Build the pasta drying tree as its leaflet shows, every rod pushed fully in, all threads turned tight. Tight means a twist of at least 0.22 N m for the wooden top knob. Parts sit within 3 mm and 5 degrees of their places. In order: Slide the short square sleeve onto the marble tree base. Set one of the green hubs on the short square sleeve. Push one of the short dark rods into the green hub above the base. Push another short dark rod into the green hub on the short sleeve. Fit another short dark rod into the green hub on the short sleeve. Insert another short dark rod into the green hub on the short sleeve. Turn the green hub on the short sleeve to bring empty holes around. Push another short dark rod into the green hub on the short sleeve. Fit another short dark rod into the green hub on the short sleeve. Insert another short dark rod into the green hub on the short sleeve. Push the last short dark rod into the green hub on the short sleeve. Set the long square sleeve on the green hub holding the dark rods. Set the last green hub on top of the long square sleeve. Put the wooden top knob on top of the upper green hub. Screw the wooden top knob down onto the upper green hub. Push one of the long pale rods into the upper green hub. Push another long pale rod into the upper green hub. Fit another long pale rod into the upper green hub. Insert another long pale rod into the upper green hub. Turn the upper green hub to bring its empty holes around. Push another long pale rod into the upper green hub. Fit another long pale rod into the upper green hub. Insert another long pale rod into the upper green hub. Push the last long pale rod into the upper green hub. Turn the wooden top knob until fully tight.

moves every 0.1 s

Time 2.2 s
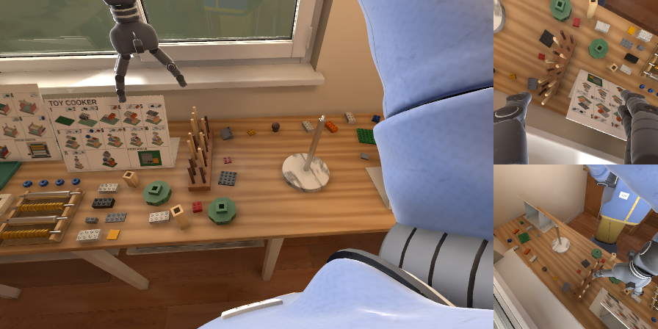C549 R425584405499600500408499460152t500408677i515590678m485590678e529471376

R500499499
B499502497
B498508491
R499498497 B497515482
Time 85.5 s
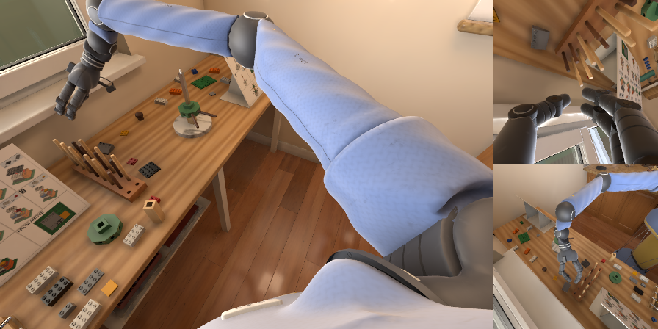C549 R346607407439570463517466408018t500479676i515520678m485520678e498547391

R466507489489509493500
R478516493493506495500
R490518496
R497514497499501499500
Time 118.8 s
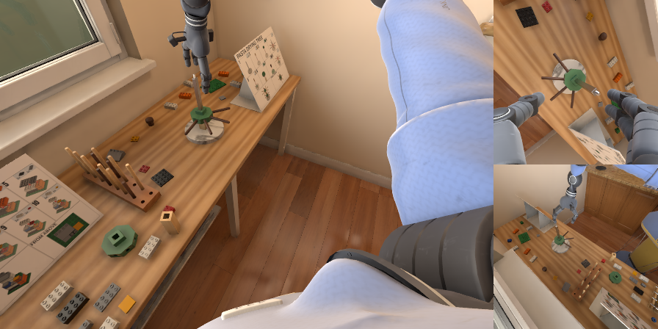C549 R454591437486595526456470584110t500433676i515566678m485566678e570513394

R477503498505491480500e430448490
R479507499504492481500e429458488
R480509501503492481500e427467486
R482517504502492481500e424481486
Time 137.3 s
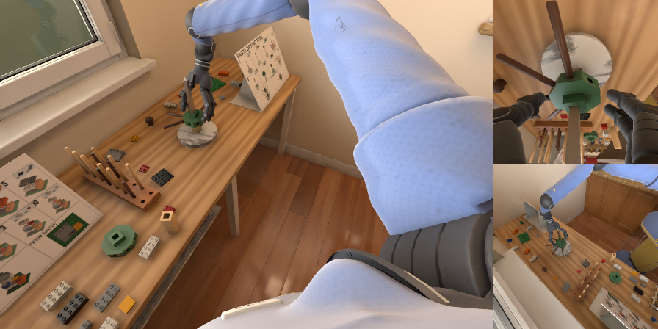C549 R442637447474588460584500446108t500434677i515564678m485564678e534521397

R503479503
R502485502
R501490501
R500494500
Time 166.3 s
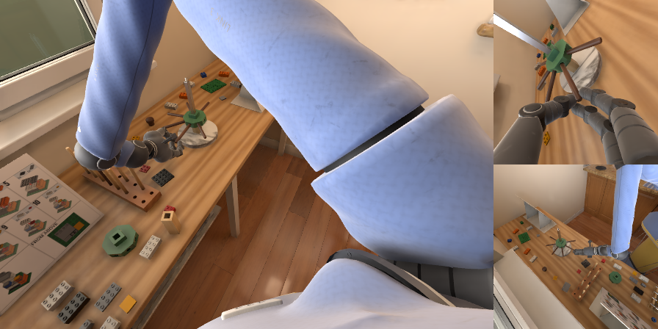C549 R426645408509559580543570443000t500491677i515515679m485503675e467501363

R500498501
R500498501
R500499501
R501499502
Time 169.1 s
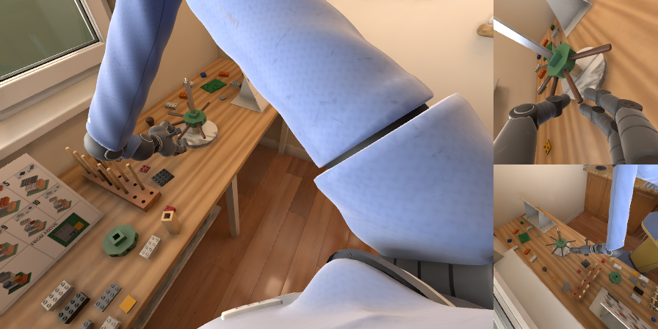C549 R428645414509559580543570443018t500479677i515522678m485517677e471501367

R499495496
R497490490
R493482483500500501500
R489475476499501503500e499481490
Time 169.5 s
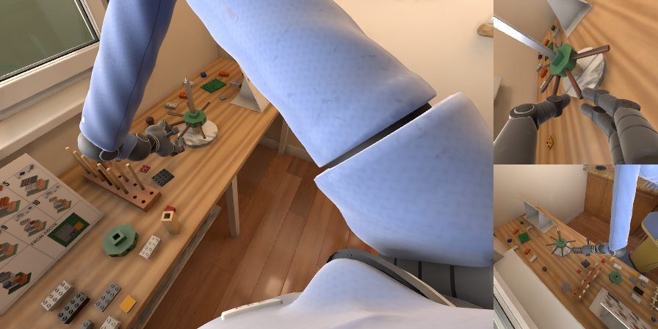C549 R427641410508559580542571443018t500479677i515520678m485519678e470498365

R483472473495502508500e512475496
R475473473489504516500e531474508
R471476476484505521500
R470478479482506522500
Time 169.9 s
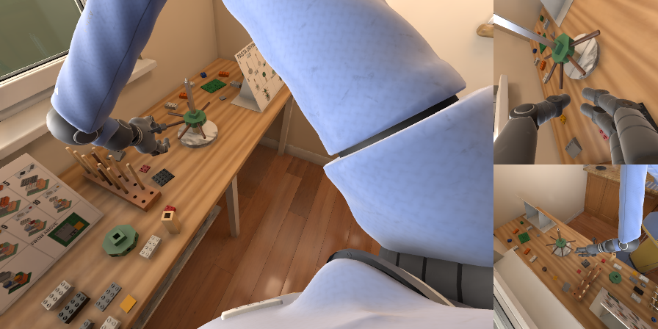C549 R417630399499571571524569431018t500479677i515520678m485519678e481486366

R469480480481507522500
R469481481480508521500
R469482481479508520500e548507526
R468482480478508519500e545512525
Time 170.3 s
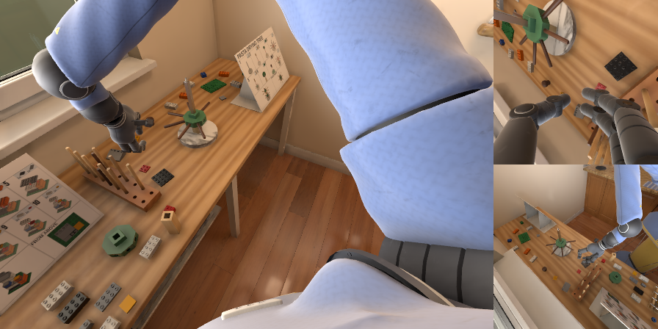C549 R403622390482585549496549413018t500479677i515520678m485519678e501486376

R468481480477509518500e541519524
R469482481476510517500e537524523
R469483481475510515500e531528522
R468482481474510513500e525532521
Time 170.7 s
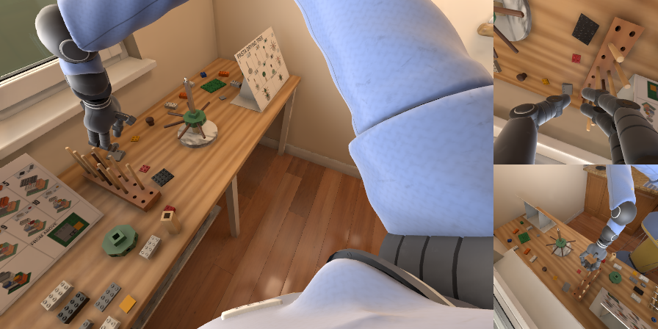C549 R391615382467591526476518405018t500479677i515520678m485519678e514493384

R468483481474509512500e520534519
R470485482475509510500
R474493485478508508500
R479505488482506506500
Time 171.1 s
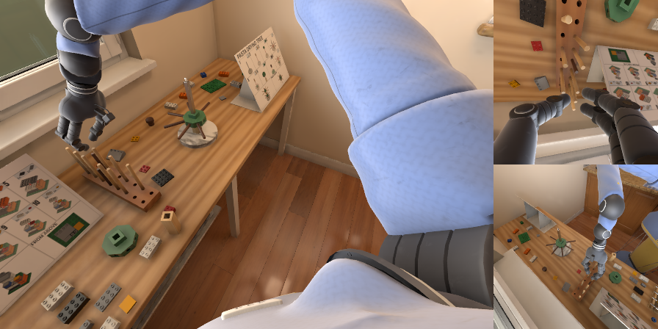C549 R376608373454589495462475411018t500479677i515520678m485519678e519506391

R486515491487504504500
R493519495493502502500
R498516498
R499509498e501508502
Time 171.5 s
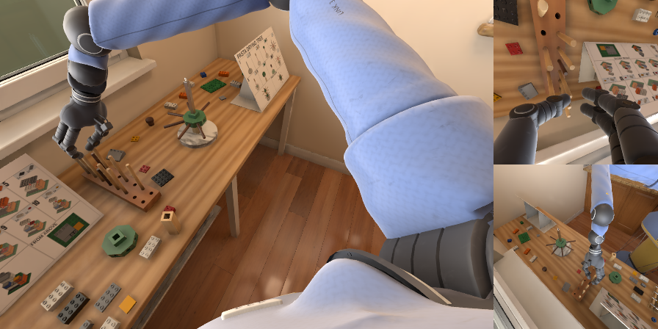C549 R372615370451586486459463416018t500479677i515520678m485519678e519517393

R500504499e501504501
Re501503501
hold
hold
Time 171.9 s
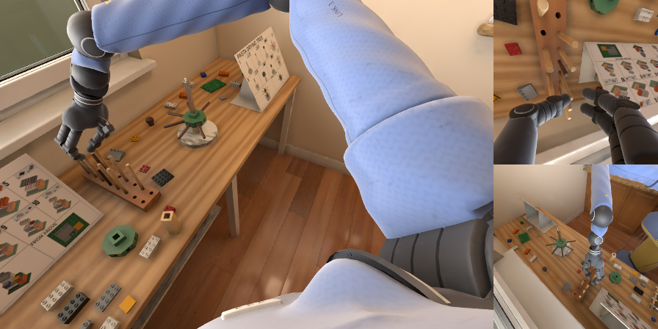C549 R372617371451586486460463416018t500479677i515520678m485519678e519517394

hold
R499499498
hold
hold
hold
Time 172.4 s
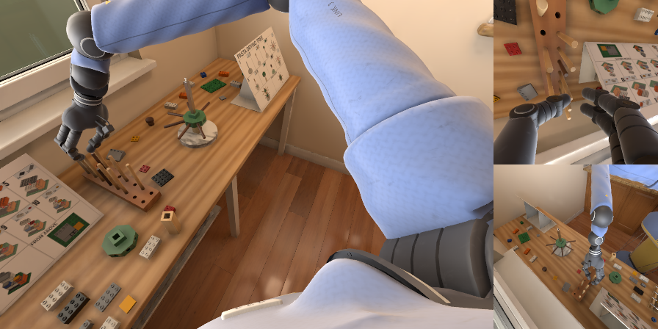C549 R372617370451586486459463416018t500479677i515520678m485519678e519517394

R499506499
R498515498
R498524498e497516503
R499528498e497519503
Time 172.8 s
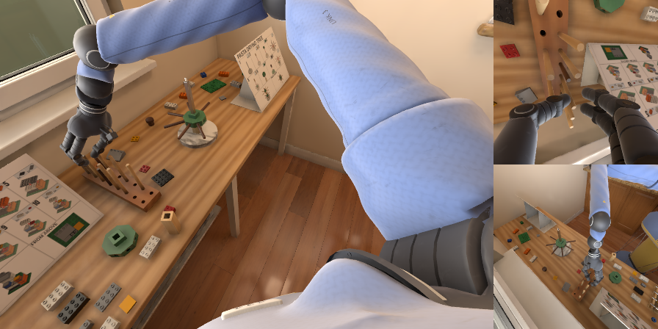C549 R372625370451586486459463416018t500479677i515520678m485519678e518521394

R499529498e497520503
R500528498e498520503
R500522498500500501500e497518502
R499516498e500513502
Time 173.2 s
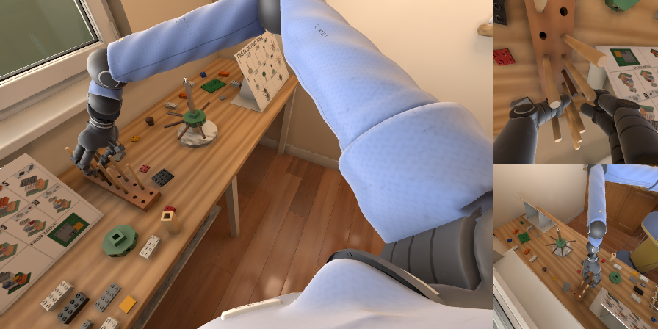C549 R371636370450586486460463416018t500479677i515520678m485519678e517529395

R500509499
R500506499
hold
hold
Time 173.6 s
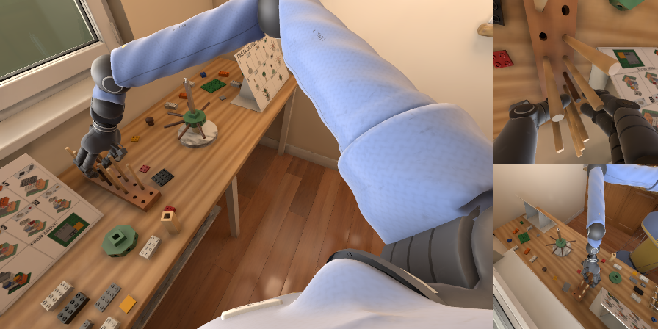C549 R371639370450586486460463416018t500479677i515520678m485519678e516531395

hold
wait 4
Rt500506500i500494500m500496501
R500499498
Rt500506500i500494500m500495500
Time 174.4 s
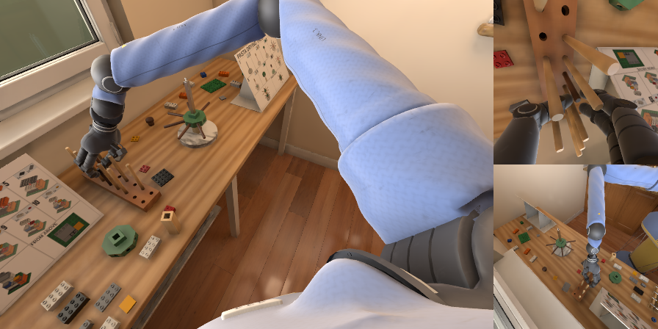C549 R372638370450586486460463416009t500484677i515515678m485516679e516531395

R500499499t500506500i500494500m500494500
Rt500506500i500494500m500494500
Rt500501499i500499499m500494499
Rt500503498i500496498m500498499
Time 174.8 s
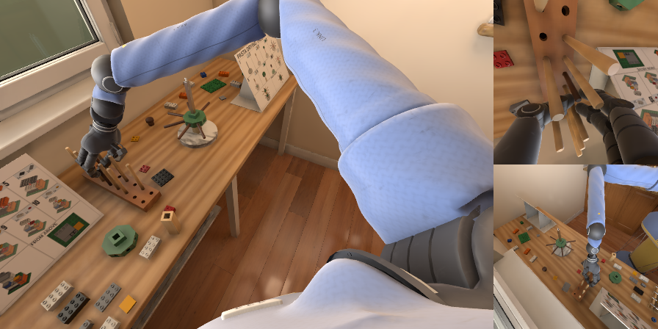C549 R372638370450586486460463416003t500486677i515514679m485510678e517531395

Rt500508496i500491496m500496497
Rt500514494i500487495m500493496
Rt500517493i500485494m500490496
Ri500484494m500493497
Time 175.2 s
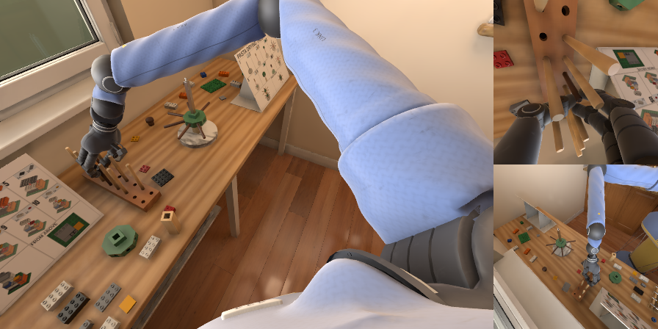C549 R372639370450586486460463416000t500490676i515514679m485503675e517531395

Rt500514494
Rt500513494i500483493
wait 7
R500491499
R500481499
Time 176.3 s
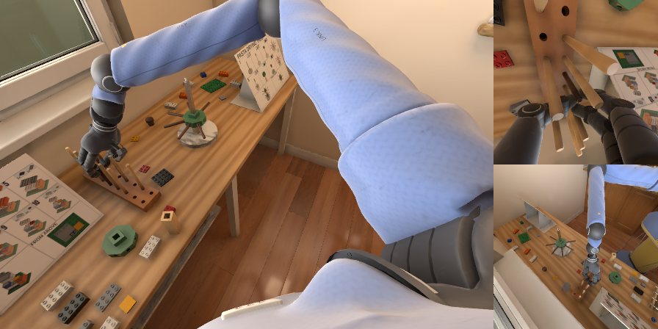C549 R372637370450585486460463416000t500490676i515514679m485503675e517530395

R500470498
R500462498e503478497
R499452499e503471495
R500445499500501499500e506470495
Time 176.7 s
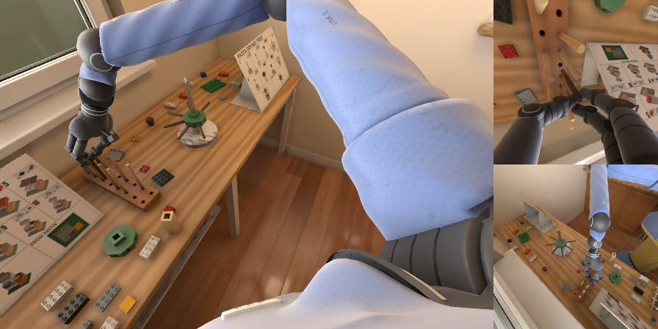C549 R372621370450585486460463416000t500490676i515514679m485503675e519520394

R503442501499502499500e509470495
R507444503497504500500e516473496
R520455509493511500500
R534470515488517500500
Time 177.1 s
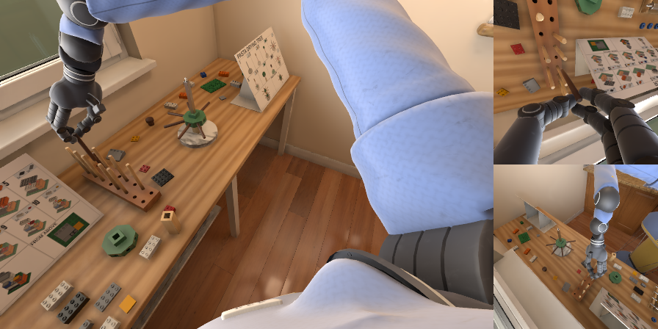C549 R375600372449585486455460420000t500490676i515514679m485503675e528509393

R542487519485521501500
R545504520483522501500e558528511
R544511521482522500500e557529508
R543512521482522500500e556532505
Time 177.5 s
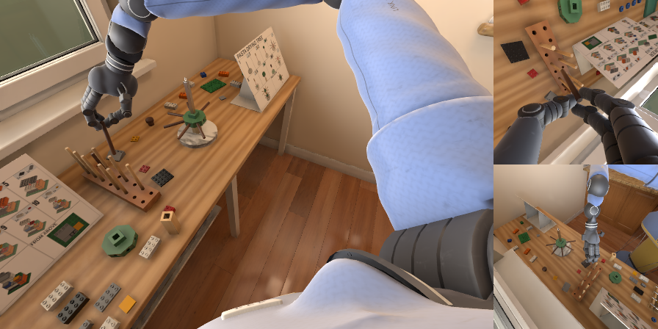C549 R395597381443581484432443454000t500490676i515514679m485503675e552518397

R543513522482522500500t500512494i500482492e556534502
R543513523482522500500e556533499
R542514525482521500500e552532496
R542514526481520500500e551529493
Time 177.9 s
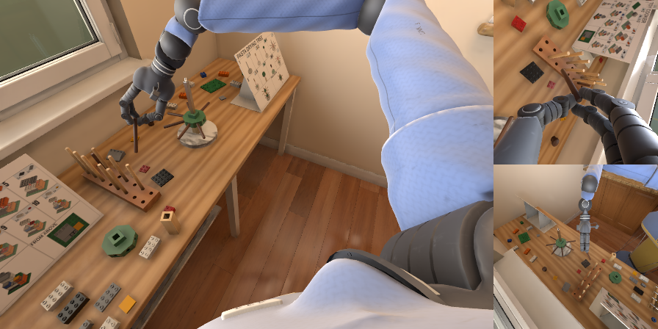C549 R414603392437576482424435496000t500490676i515514679m485503674e576532397

R541515527480520499500e546526491
R541515529480520499500e543526489
R540515530480520499500e541525488
R540515531480519499500
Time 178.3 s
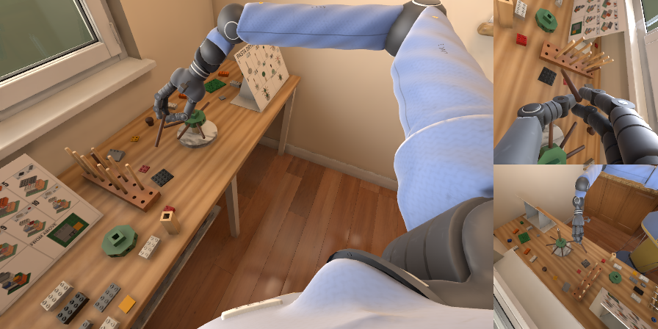C549 R432610405432570480428442539000t500490676i515514679m485503674e596542392

R540516532480518499500
R539517533479518499500
R538517535479518499500e526519487
R538517536479518499500e523516488
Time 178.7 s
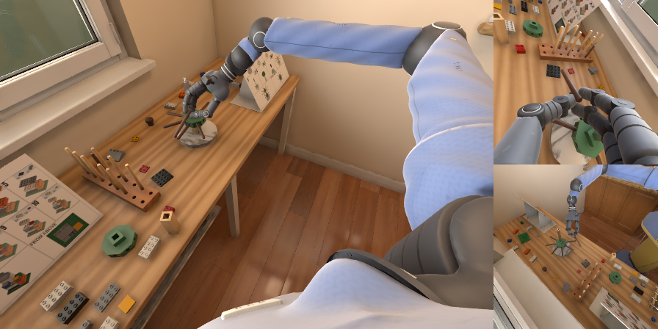C549 R450618420427565478443461573000t500490676i515514679m485503674e609551386

R538517537478518499500e519516490
R537518538478517498500
R536519540478516498500
R534519540478516498500
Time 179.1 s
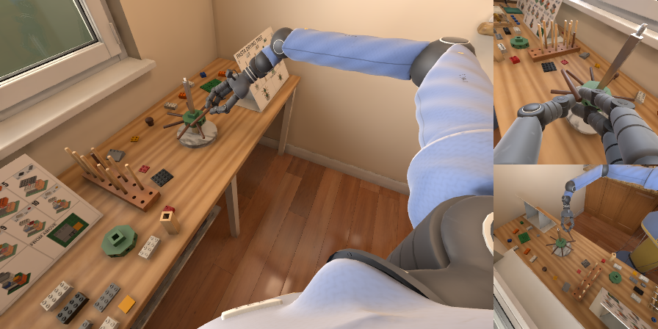C549 R466626438422558476465491593000t500490676i515514679m485503674e615558383

R534519541478516498500e498515500
R533518541478515498500e492512504
R530518539479513498500e486511505
R524519536481512498500
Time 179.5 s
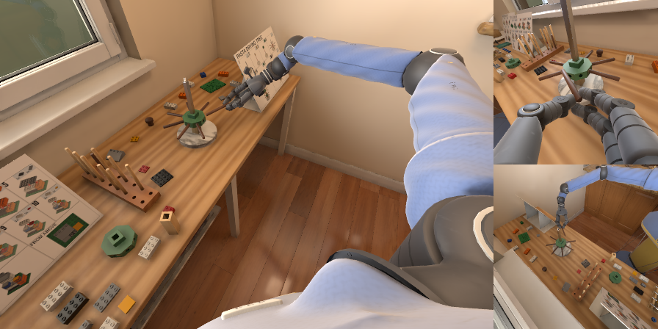C549 R481635456418552475486525596000t500490676i515514679m485503674e612564383

R512521526485510498500
R499523513489507498500
R491519502495504499500
R489512496
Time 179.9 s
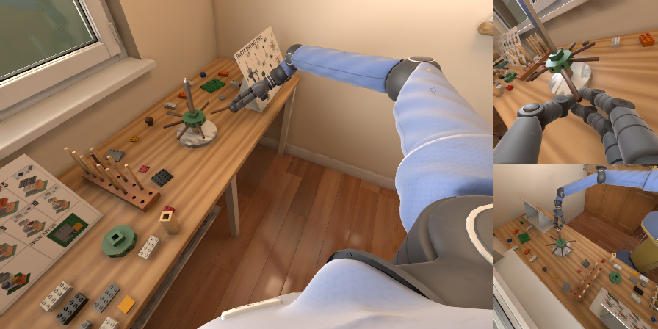C549 R483645464417549474497542591000t500490676i515514679m485503674e606570386

R492505495
R495503496500500500500
Rt500512495i500481492
hold
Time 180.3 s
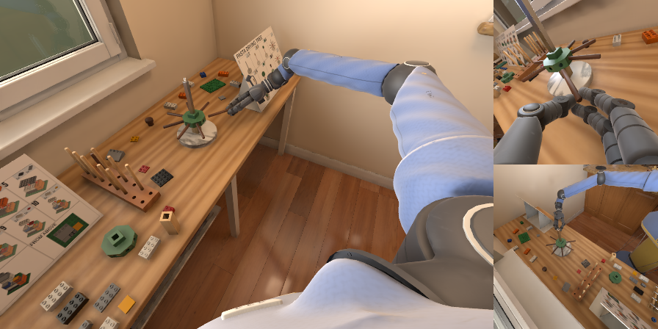C549 R481647463417549475497542591000t500490676i515514679m485503674e605572386

hold
hold
hold
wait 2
R496497496500502500500
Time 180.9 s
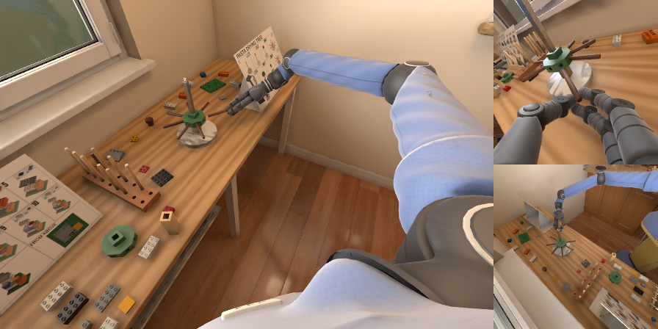C549 R481647463417549475497542591000t500490676i515514679m485503674e605572386

R494495494499503501500
R495495494
R496496496500501501500
R497497497500501501500
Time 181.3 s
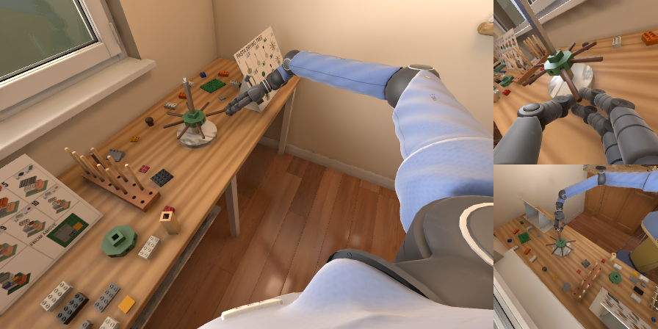C549 R479646461415548477499542591000t500490676i515514679m485503674e607574384

hold
R500498499
hold
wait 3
R499498498
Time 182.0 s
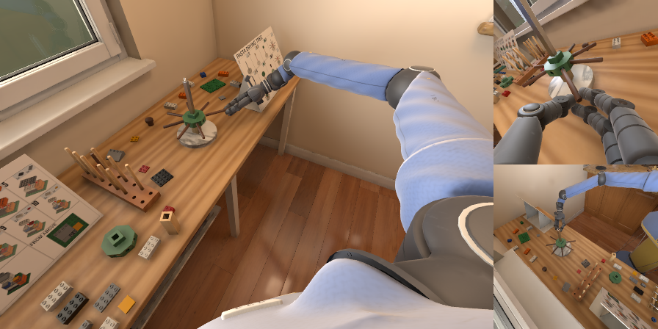C549 R479646461415547477499543590000t500490676i515514679m485503674e608575384

R497498497
R497499497
R497499497
R497498497
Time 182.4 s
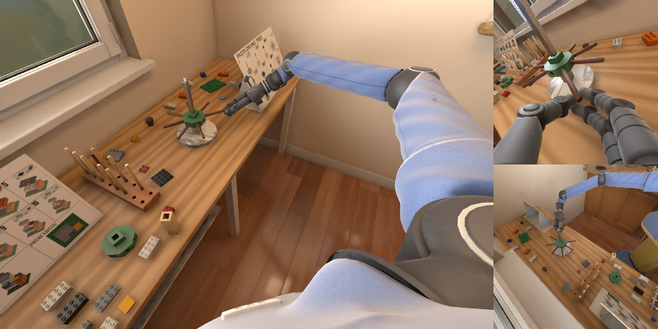C549 R478646460415547477500543590000t500490676i515514679m485503674e608575384

R497498497
R497498498
R497498498
R497498497
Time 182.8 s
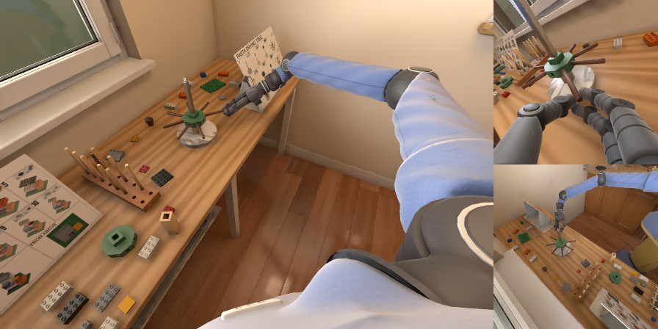C549 R477646460415547477500543590000t500490676i515514679m485503674e608575384

hold
R497498497
R496499497
R495499497
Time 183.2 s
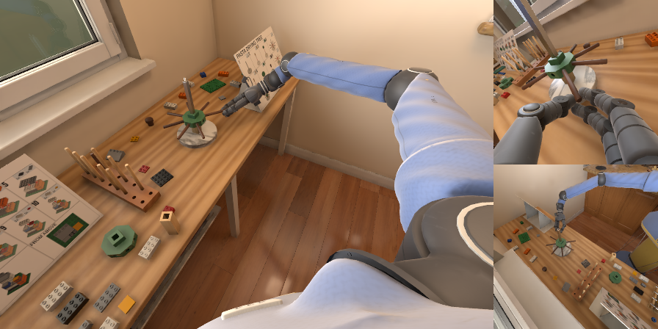C549 R475646459415547477499543590000t500490676i515514679m485503674e608576384

R495498497
R495498497
R495498497
R495498496
